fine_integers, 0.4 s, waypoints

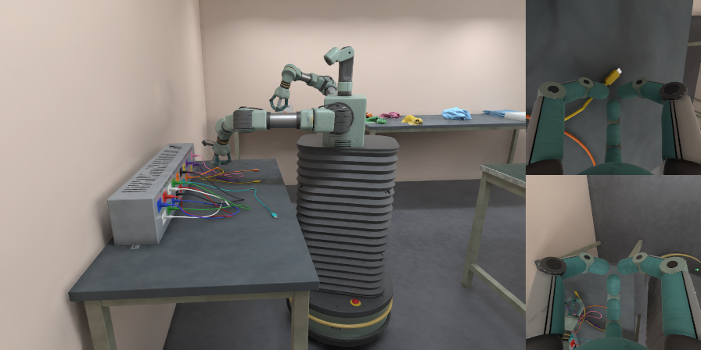R 423 -412 267, 36 -13 -93, -87 31 -38, 13, tips 0 -14 132, 12 7 132, -13 8 133. L 648 -12 33, 33 -37 -87, 58 -64 49, 13, tips 0 14 133, 13 -8 132, -13 -7 132. Base. Camera 11 1543 487, 24 -92 -30, -97 -24 -2
42290,-41237,26739,-16589,23585,-4647,1297,0,-1444,13220,1231,707,13238,-1274,758,13269,64842,-1165,3321,24703,9524,2463,1347,0,1425,13290,1303,-774,13243,-1279,-744,13242,0,0,0

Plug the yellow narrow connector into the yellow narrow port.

42254,-41189,26769,-16626,23505,-4682,1271,0,-1402,13143,1209,682,13245,-1244,773,13283,65572,-1379,1584,24411,10403,2686,1421,0,1508,13285,1218,-780,13226,-1336,-728,13235,1,22,2
